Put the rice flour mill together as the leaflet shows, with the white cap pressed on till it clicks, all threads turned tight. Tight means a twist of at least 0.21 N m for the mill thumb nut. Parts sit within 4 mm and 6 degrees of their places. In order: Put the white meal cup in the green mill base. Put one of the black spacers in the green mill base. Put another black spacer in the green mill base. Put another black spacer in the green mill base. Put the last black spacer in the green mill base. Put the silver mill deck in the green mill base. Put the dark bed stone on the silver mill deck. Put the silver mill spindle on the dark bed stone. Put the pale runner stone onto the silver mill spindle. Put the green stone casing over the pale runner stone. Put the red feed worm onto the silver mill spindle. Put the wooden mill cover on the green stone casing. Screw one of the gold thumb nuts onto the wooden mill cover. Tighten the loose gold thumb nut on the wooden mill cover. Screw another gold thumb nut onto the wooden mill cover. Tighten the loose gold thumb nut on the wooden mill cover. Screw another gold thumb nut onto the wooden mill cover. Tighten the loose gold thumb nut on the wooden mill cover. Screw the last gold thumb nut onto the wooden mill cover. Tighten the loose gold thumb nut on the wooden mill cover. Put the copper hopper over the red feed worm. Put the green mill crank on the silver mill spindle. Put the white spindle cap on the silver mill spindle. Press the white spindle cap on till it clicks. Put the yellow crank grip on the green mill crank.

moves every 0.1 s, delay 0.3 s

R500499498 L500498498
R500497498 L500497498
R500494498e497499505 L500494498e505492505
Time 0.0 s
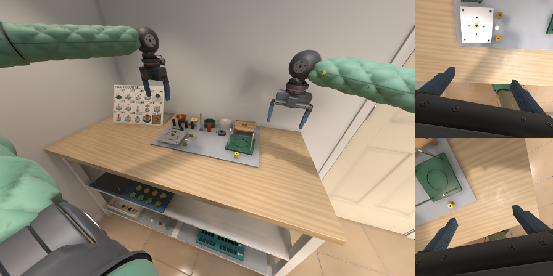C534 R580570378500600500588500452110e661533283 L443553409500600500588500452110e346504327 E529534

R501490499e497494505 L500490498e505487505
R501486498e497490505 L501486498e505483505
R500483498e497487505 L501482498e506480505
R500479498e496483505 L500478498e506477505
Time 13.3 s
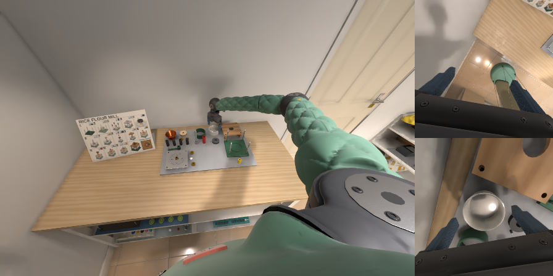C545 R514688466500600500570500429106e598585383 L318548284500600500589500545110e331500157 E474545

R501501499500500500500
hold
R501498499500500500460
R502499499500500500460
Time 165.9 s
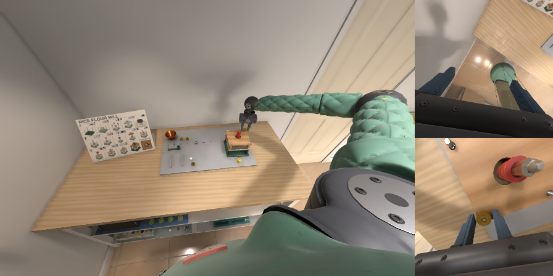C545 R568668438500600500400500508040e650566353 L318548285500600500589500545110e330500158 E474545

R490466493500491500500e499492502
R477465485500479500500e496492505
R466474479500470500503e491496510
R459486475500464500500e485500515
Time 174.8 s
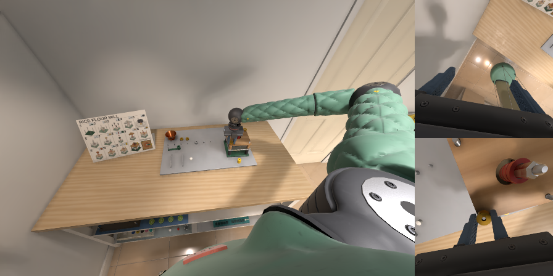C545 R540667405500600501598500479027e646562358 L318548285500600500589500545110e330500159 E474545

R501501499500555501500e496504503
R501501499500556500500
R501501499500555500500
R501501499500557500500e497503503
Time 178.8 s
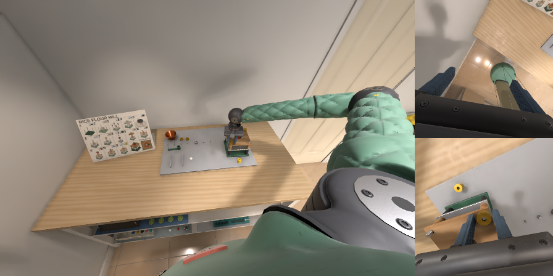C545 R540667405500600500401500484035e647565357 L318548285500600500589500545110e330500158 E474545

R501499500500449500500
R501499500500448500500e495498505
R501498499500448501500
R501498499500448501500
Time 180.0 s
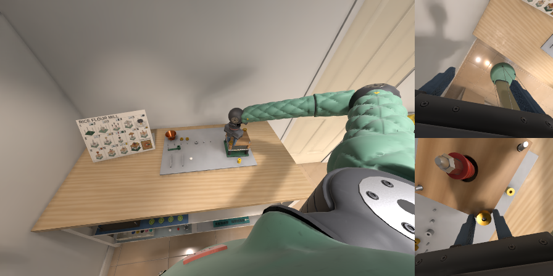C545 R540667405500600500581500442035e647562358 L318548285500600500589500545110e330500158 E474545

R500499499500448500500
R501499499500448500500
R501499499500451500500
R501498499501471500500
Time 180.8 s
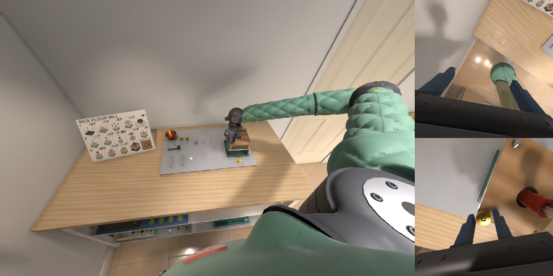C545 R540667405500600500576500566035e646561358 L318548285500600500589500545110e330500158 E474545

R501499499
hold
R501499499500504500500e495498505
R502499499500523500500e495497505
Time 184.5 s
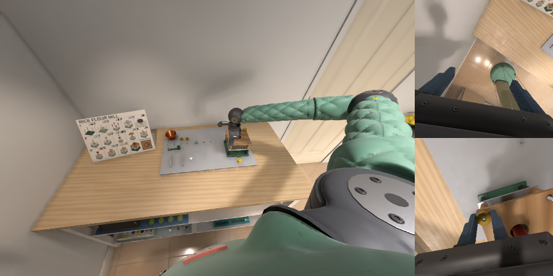C545 R539667405500600500500500600027e648567356 L318548285500600500589500545110e330500159 E474545

R501499498500488500500e495498505
R500498498500467500500
R500498499500452500500
R501499499500449500500e495500505
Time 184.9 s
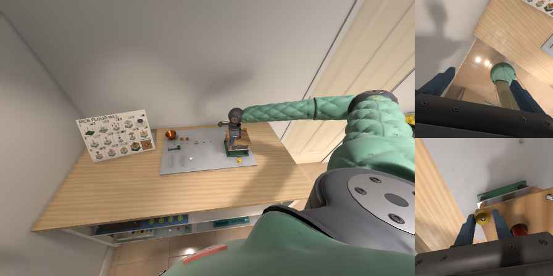C545 R540668405500600500498500600035e648567356 L318548285500600500589500545110e330500158 E474545

R501499499501449500500
R500499499501449500500
R501499499500449500500e495498505
R501499499500448500500
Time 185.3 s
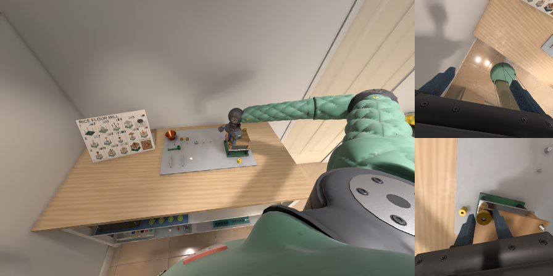C545 R540667405500600500434500575035e647566357 L318548285500600500589500545110e330500158 E474545

R501498499500449500500
R501499499500448500500e495498505
R501499499500448500500
R500498499500449500500
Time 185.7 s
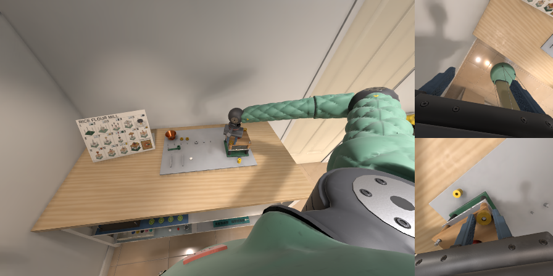C545 R540668405500600500400500507035e647565357 L318548285500600500589500545110e330500158 E474545

R501499499500448500500e495499505
R501499499500448500500
R501498500500448500500
R501499499500448500500e495498505
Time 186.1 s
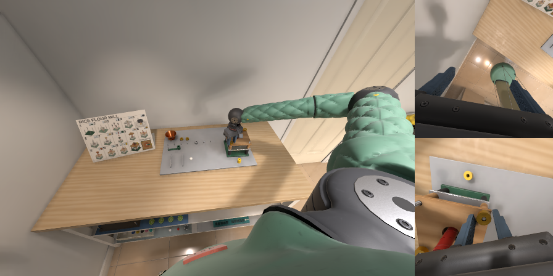C545 R539668405500600500424500435035e647564357 L318548285500600500589500545110e330500158 E474545

R501499499500447501500
R501499499500447500500
R501499500500449500500e495498505
R501498500500449500500
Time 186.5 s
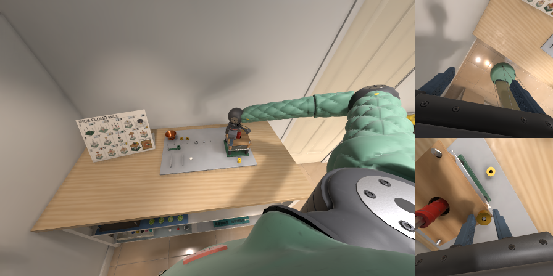C545 R540667405500600500493500400035e647563358 L318548285500600500589500545110e330500158 E474545

R501498499500449500500
R501500499500449500500e495499505
R500499499500448500500
R500498499500449500500
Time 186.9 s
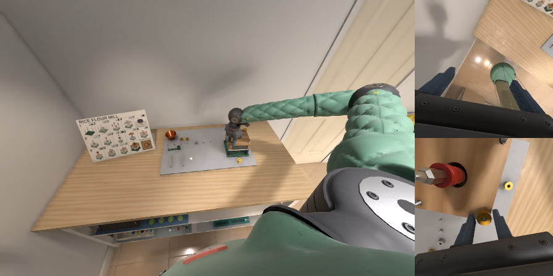C545 R540668405500600500566500425035e646563358 L318548285500600500589500545110e330500158 E474545

R501499499500447500500e495497505
R501499499500448500500
R500498500500448500500
R500499499500449500500
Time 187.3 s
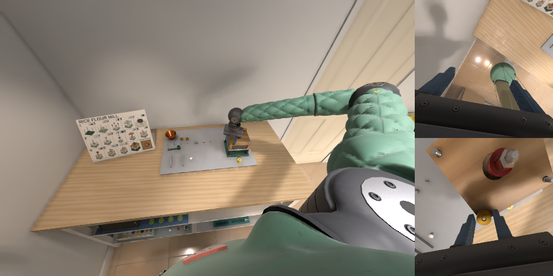C545 R540667405500600500600500493035e646561358 L318548285500600500589500545110e330500158 E474545

R501499499500460500500e495498505
R501499499500480500500
hold
hold
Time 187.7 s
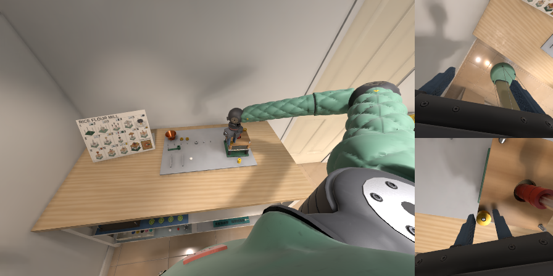C545 R539668405500600500577500564035e646560359 L318548285500600500589500545110e330500158 E474545

R501499499500500500465
hold
hold
hold
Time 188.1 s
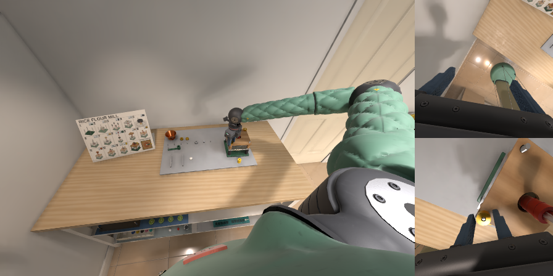C545 R540667405500600500570500571035e646560359 L318548285500600500589500545110e331500158 E474545

R501499499500513500500
R501499499500535500500
R501499499500550500500e497502503
R501499499500554500500
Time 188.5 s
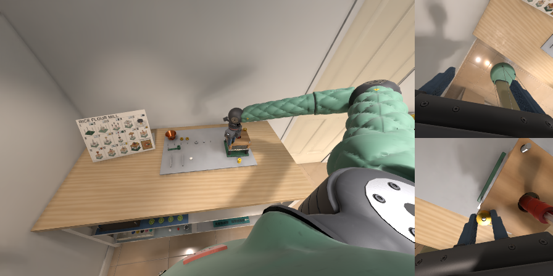C545 R540667405500600500572500570027e646560359 L318548285500600500589500545110e331500158 E474545

R501499499500556500500
R501499499500555500500e497502503
R501499499500555500500
R501499499500554500500
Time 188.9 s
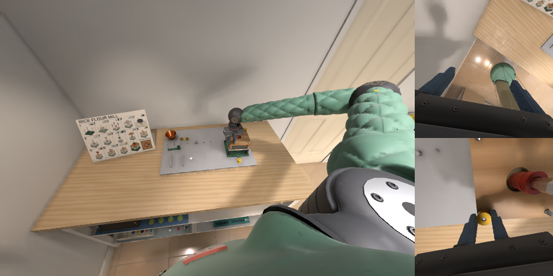C545 R539667405500600500600500503027e646561358 L318548285500600500589500545110e330500158 E474545

R501499499500554500500e497502503
R501499499500555500500
R501499499500555500500
R501499499500555500500e497502503
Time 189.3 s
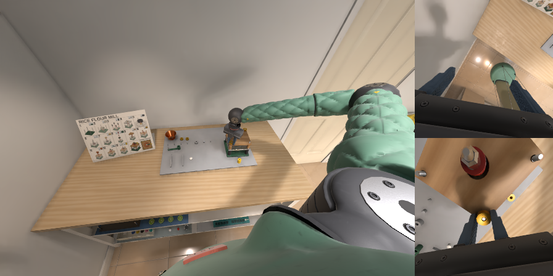C545 R540667405500600500570500428027e646562358 L318548285500600500589500545110e330500158 E474545

R501499499500554500500
R501499499500555500500
R501499499500555500500
R501499499500554500500e497502503
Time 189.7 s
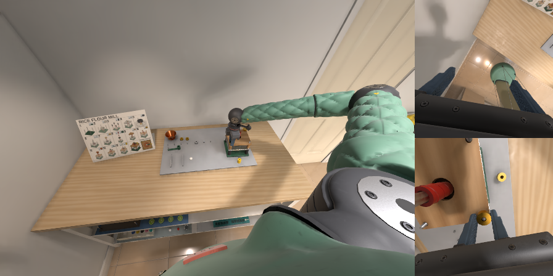C545 R540668405500600500493500400027e647563358 L318548285500600500589500545110e330500158 E474545

R501499499500555500500
R501499499500556500500
R501499499500556500500e495504504
R501499499500556500500
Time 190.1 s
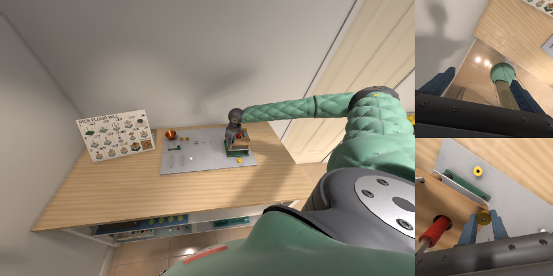C545 R540668405500600500422500438027e647565357 L318548285500600500589500545110e330500158 E474545

R501499500500554500500
R501499500500556500500e496501504
R501499500500555500500
R501499500500555500500
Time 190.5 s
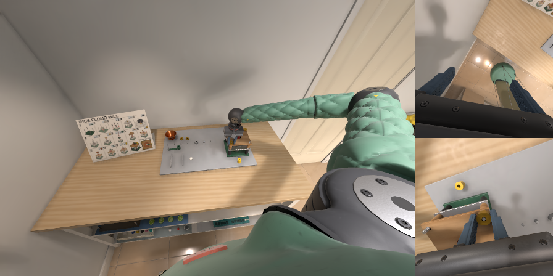C545 R540668405500600500401500517027e647566357 L318548285500600500589500545110e331500158 E474545

R501499500500554500500
R501499500500554500500e497502503
R501499500500544500500
R501499500500520500500
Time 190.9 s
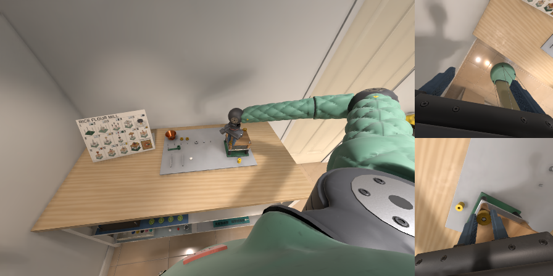C545 R539668405500600500446500584027e647567357 L318548285500600500589500545110e331500159 E474545

hold
hold
R501499500500500500510
R501499500500500500508
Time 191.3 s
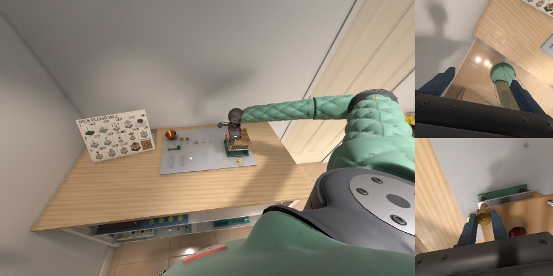C545 R539668405500600500493500600027e647567357 L318548285500600500589500545110e330500159 E474545

hold
hold
R501499499500495500500
R501499498500477500500
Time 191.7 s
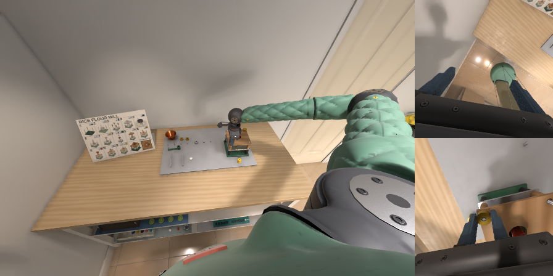C545 R539668405500600500493500600035e647567357 L318548285500600500589500545110e330500159 E474545

R501498498500459500500
R501498498500450500500e495498505
R500499499500448500500
R500499499500448500500
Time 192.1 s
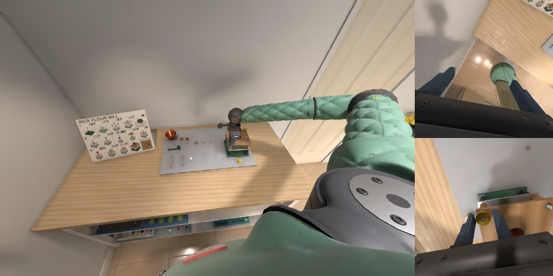C545 R540668405500600500470500595035e647567356 L318548285500600500589500545110e330500158 E474545

R501499499500448500500e495498505
R501499499500448501500
R501499499500448501500
R501499499501447500500
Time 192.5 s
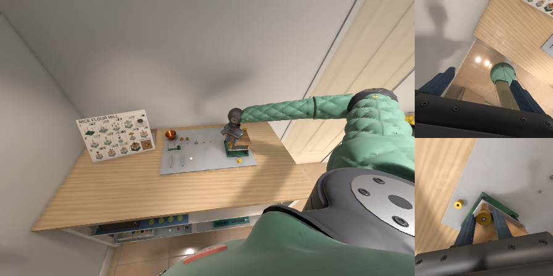C545 R540668405500600500412500547035e647566357 L318548285500600500589500545110e330500158 E474545

R501498500501447500500e495498505
R501498499500448500500
R501498499500449500500
R501500499500448500500e495499505
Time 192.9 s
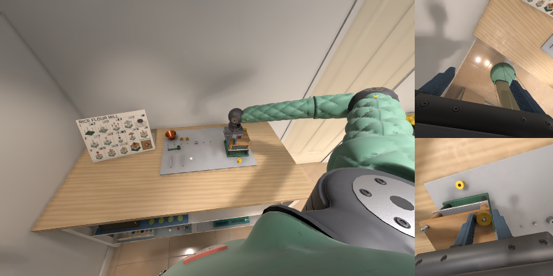C545 R540668405500600500404500470035e647565357 L318548285500600500589500545110e330500158 E474545

R501499500500448500500
R500498500500449500500
R501499499500449500500e495498505
R501499499500449500500
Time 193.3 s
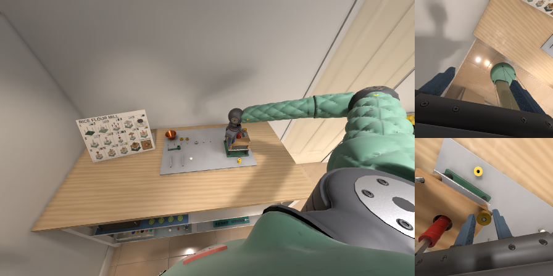C545 R540668405500600500454500411035e647564358 L318548285500600500589500545110e330500158 E474545

R501499499500448500500
R501499499500448500500e495498505
R501498499500448500500
R500498500500448500500
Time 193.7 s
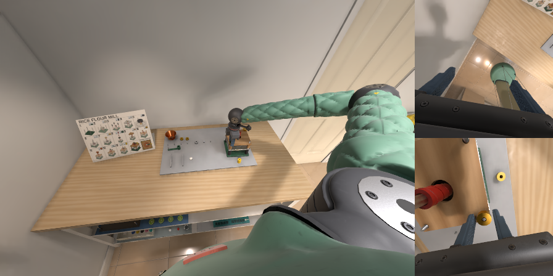C545 R540668405500600500529500404035e646563358 L318548285500600500589500545110e330500158 E474545

R500499500500450500500e495499505
R501499499500448500500
R501499499500449500500e495497505
R501499499500448500500
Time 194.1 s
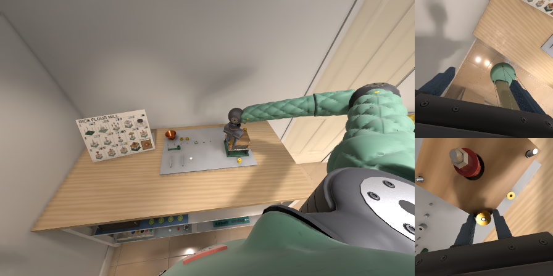C545 R540668405500600500589500454035e646562358 L318548285500600500589500545110e330500158 E474545

R500498499500448500500
R501499499500449500500e495497505
R501499499500452500500
R500499499500470500500
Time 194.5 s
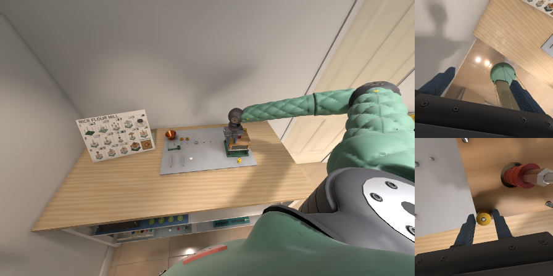C545 R540668405500600500596500529035e646561358 L318548285500600500589500545110e330500158 E474545

R500499499500489500500
hold
R501499499500500500465
R501499499
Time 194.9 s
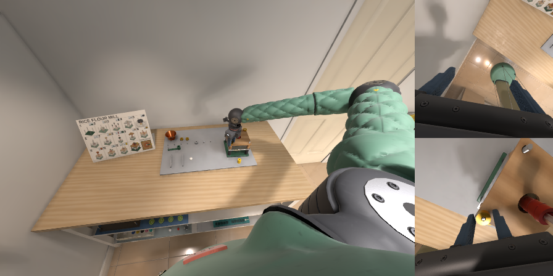C545 R539668405500600500566500576035e645560359 L318548285500600500589500545110e330500158 E474545

hold
hold
hold
hold
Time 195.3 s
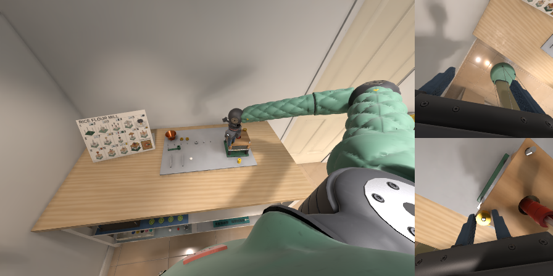C545 R539668405500600500565500576027e645560359 L318548285500600500589500545110e330500158 E474545

R501499500500504500500
R501499500500523500500
R501499500500544500500
R501499500500553500500e496500504
R501499500500556500500
